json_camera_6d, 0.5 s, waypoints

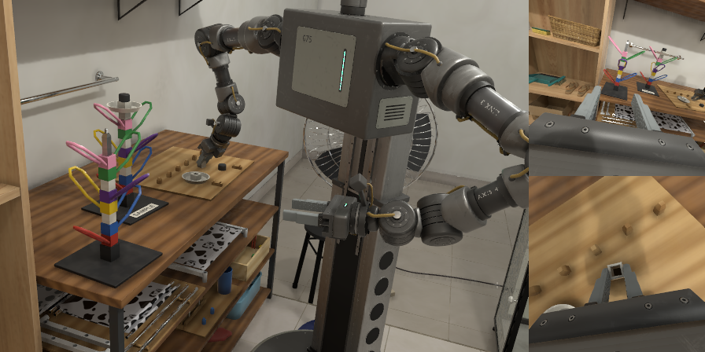R -236 -57 2014, -51 59 62, 64 -23 74, 23. L 60 69 1075, -94 -11 31, 33 -30 89, 54. Base. Camera 703, 8 -93 -35
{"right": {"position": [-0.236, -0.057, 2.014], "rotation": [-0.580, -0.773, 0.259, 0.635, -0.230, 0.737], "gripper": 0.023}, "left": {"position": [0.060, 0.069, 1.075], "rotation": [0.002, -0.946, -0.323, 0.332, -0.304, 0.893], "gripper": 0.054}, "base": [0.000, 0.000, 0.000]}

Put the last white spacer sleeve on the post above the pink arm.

{"right": {"position": [-0.237, -0.085, 1.989], "rotation": [-0.594, -0.759, 0.266, 0.632, -0.235, 0.739], "gripper": 0.000}, "left": {"position": [0.060, 0.069, 1.075], "rotation": [0.002, -0.946, -0.323, 0.332, -0.304, 0.893], "gripper": 0.054}, "base": [0.000, 0.000, 0.000]}
